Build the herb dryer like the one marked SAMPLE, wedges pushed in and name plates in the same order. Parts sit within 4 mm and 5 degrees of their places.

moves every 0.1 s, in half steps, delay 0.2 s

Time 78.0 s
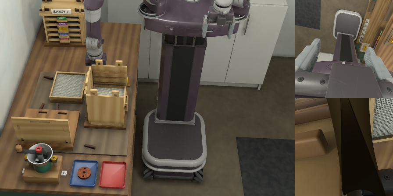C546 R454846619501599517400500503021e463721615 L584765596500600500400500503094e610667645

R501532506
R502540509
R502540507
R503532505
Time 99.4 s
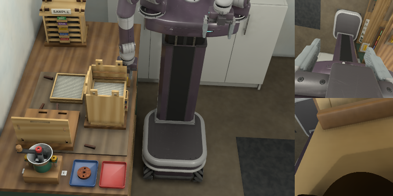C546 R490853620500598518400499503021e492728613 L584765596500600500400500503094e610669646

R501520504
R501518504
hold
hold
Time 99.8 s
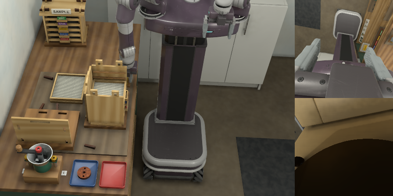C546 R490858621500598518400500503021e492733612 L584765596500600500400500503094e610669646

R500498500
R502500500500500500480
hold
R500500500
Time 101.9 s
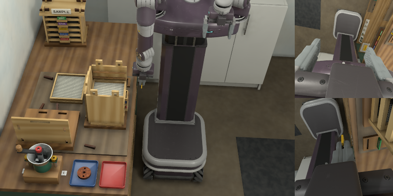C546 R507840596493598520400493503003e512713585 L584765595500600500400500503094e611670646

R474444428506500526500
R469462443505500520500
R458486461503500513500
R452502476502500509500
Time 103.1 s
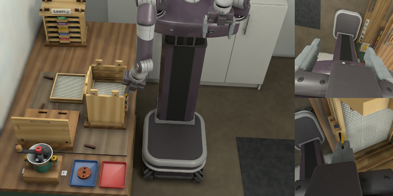C546 R492829574470592526405469502003e511711582 L584765596500600500400500503094e611670646

R501500502
R501504502
R501508502
R502508500
R502504499
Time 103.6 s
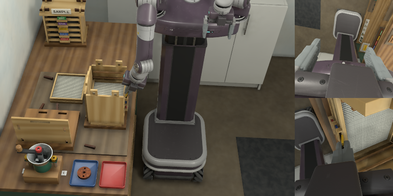C546 R492830574470592526405469502003e511712582 L584765596500600500400500503094e611670646

R502500499499500496500
R502500499498500489500
R500502500496500483500
R498502501494500476500
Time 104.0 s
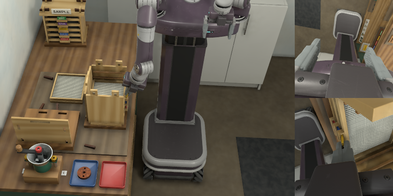C546 R492831573472593526404471502003e510713582 L584765596500600500400500503094e611670646

R495502503492500473500
R495502505492500475500
R497504505494498476500
R497504503495498478500
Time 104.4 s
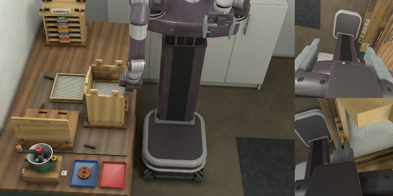C546 R492832573489597521401488503003e502711583 L584765596500600500400500503094e611670646

R499506504497500487500
R500506502
R501502502
R501500502500500500515
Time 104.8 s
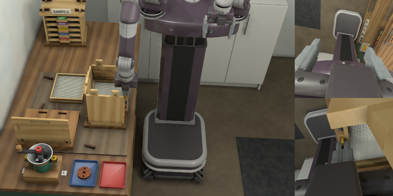C546 R491834574501598518400500503003e497712584 L584765596500600500400500503094e611670646

hold
hold
hold
hold
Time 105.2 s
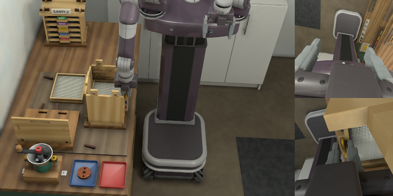C546 R491834574501598519400500503018e497712584 L584765596500600500400500503094e611670646

hold
R503478503
R505454503498500501516
R505426505
R500404508496500499500
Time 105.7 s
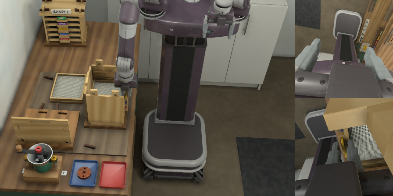C546 R491831573501598518400500503020e498708586 L584765595500600500400500503094e611670646

R498390508496500499500
R495390511496500499500
R487412513496500499500
R477440517496500499500
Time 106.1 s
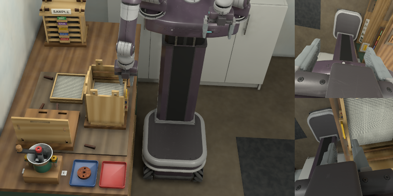C546 R491811575500599515400500503034e500691598 L584765596500600500400500503094e611670646

R471466518499500498500
R467486519499500498500
R452496528497500495500
R436498536495500495500
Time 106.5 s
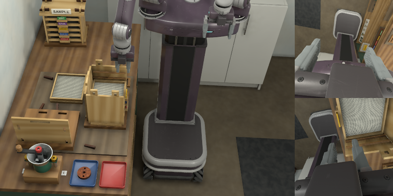C546 R486800578502599512400501503034e498685606 L584765596500600500400500503094e611670646

R415500547494500492500
R398500558494500492500
R388498563492500492500
R386498565492500492500
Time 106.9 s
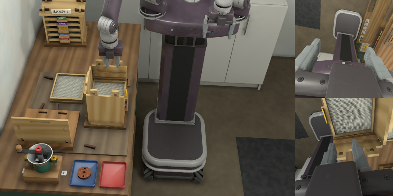C546 R471800586507599508400507503034e487685613 L584765596500600500400500503094e611670646

R390502562494502492500
R398510558494502492500
R417532546495500495500
R443558533497500497500
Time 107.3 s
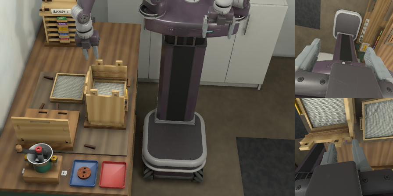C546 R447801599515599502401515503034e471689622 L584765596500600500400500503094e611670646

R469590517
R488616505500500502500
R500628502
R504626501
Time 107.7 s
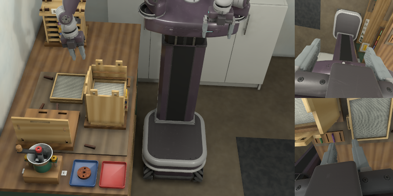C546 R436815605518598499402518503034e458703621 L584765596500600500400500503094e611670646

R508612500
R510594500
R510568500
R510544500
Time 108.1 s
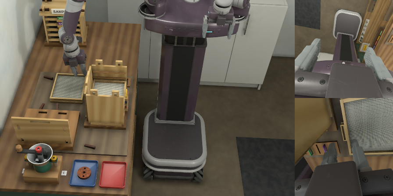C546 R437840604518598500402518502034e451722617 L584765596500600500400500503094e611670646

R506522499
hold
R502500500
hold
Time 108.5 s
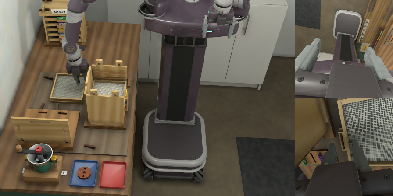C546 R438849604517598499402517502034e450728616 L584765596500600500400500503094e611670646

hold
hold
R506514501
R508528500
R510534500502500500500e490530489 Le500502500
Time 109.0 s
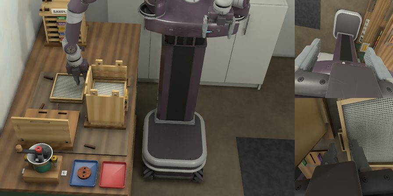C546 R438850604517599499402517502034e450729616 L584765596500600500400500503094e611670646

R506528499
R506524501500500500500
R506520501
R506512501
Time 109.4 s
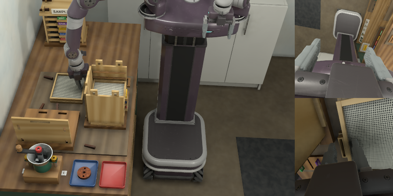C546 R439857604517598500402517503034e449734615 L584765596500600500400500503094e611670646

hold
R502502500500500500466
hold
hold
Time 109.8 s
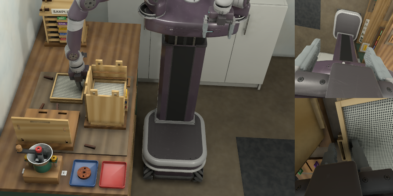C546 R440858604517599500402517503020e448736614 L584765596500600500400500503094e611670646

hold
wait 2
R500480500
R498458501500500500500
R496440501
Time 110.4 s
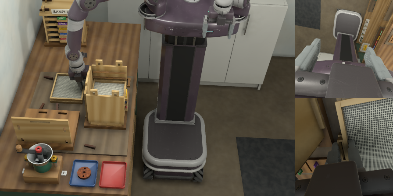C546 R439858604517599500401517503020e449734615 L584765596500600500400500503094e611670646

R500430502500500502500
R505410503501500504500
R511392505501500506500
R517376506501500506500
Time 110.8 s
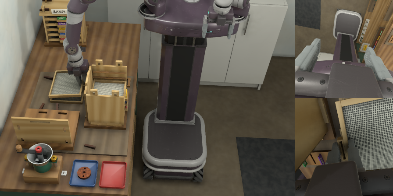C546 R439845605516599500401516503020e452720616 L584765596500600500400500503094e611670646

R519368509501500506500
R519364509501500506500
R521370505501500506500
R528392494501500506500
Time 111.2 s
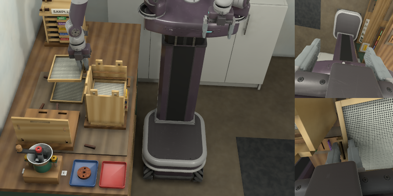C546 R442819606510600499401510503020e464697621 L584765596500600500400500503094e611670646

R536418478501498504500
R555452452
R575478430502500500500
R592492415
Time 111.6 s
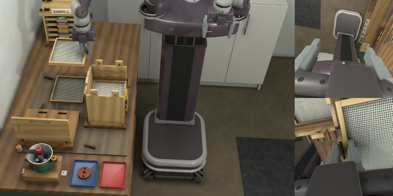C546 R448799603505600500400505503020e478684623 L584765596500600500400500503094e611670646

R605496414
R619498426
R628498440
R634498456
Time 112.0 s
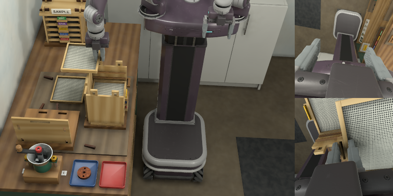C546 R467798586505600501400505503020e491682614 L584765596500600500400500503094e611670646

R637498469
R641498479
R639498478
R639498478
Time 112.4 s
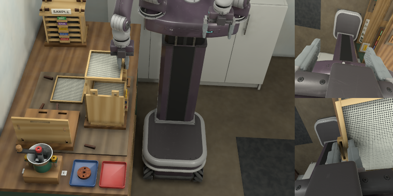C546 R495798578504600501400504503020e506680610 L584765596500600500400500503094e611670646

R633500479
R615510483
R589524489
R553554492
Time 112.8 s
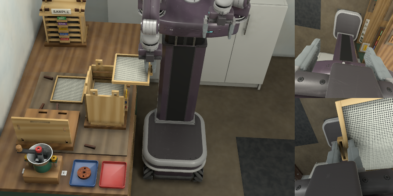C546 R523798573504600500400504503020e520681607 L584765596500600500400500503094e611670646

R524584495
R505598497
R496598501
R495576503
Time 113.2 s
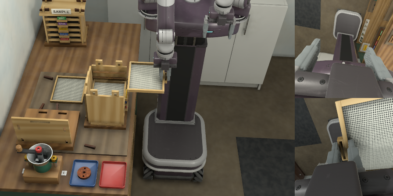C546 R533811571505600501400505503020e525692596 L584765596500600500400500503094e611670646

R497550503
R497524503
hold
R500500502
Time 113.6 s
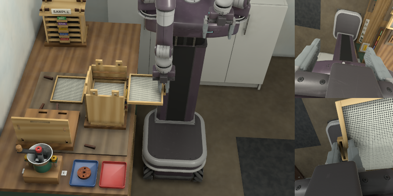C546 R532826571505600501400505503020e526702590 L584765595500600500400500503094e611670646

Re502498492 Le500502500
hold
hold
hold
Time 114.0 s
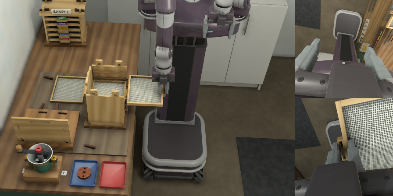C546 R532826571505600500400505503020e526702589 L584765596500600500400500503094e611670647

hold
hold
R499498504
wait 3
R497498503
R493498504
R489498503
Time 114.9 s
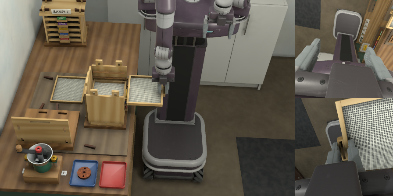C546 R532826571505600500400505503020e526702589 L584765596500600500400500503094e611670647

R489498503
R489498503
R489498502
R489498502
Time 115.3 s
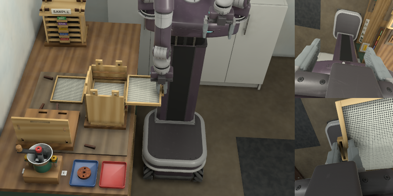C546 R530826572506600500400506503020e524701589 L584765596500600500400500503094e611670647

R489498503
R489498503
R491498504
hold
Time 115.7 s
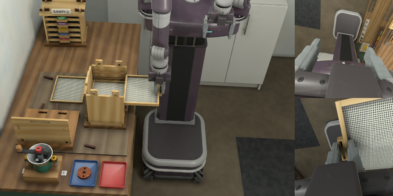C546 R527826572506600500400506503020e522701589 L584765596500600500400500503094e611670647

hold
hold
R479500503
R456500504
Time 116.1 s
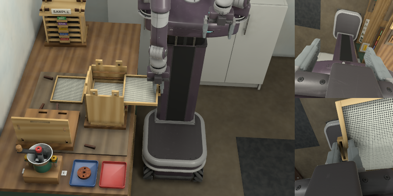C546 R526826572505600500400505503020e522701589 L584765596500600500400500503094e611670647

R437500503
R424502506
R420502505
R420502507
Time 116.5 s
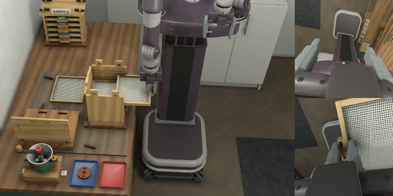C546 R514826572506600500400506503020e512702590 L584765596500600500400500503094e611670647

R422502506
R427502505
R441502504
R455502506
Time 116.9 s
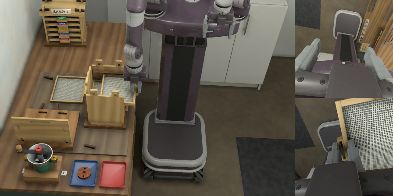C546 R498827572506600500400506503020e500703591 L584765596500600500400500503094e611670647

R468502505
R477502503
R489502502
R497502503500500500513
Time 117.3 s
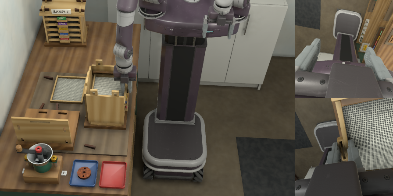C546 R490828573505600500400505503020e494704592 L584765596500600500400500503094e611670647

R501500502
hold
hold
hold
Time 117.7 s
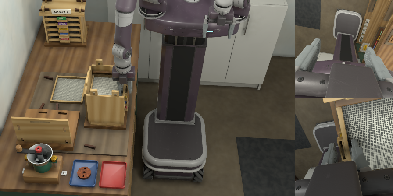C546 R490828573505600500400505503033e494704592 L584765596500600500400500503094e611670647

hold
hold
hold
R504498501
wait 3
R501480502
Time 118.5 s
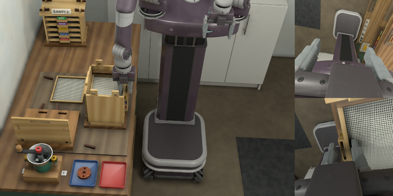C546 R490828573506600500400506503033e494704592 L584765596500600500400500503094e611670647

R503462503
R513454505504500501500
R528462511508500502500
R553476517516500504500
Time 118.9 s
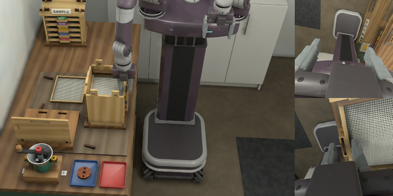C546 R491822573505600501400505503033e496699594 L584765596500600500400500503094e611670646

R574490524521500505488
R572510534519500505500
R558530543516500504500
R534554556
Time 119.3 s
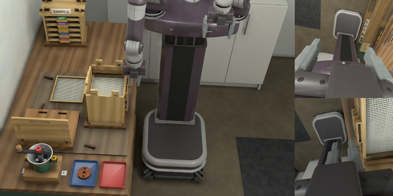C546 R504820578502599513400501503021e507697592 L584765596500600500400500503094e611670646

R515572565
R505582571500500500500
R503580573
R504568579
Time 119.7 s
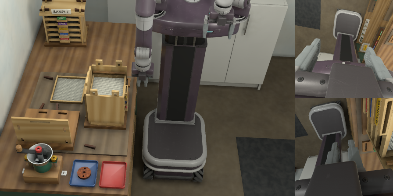C546 R509834590501598517400500503021e509709586 L584765596500600500400500503094e611670647

R502552587
R497532598
R487516604
R467506587
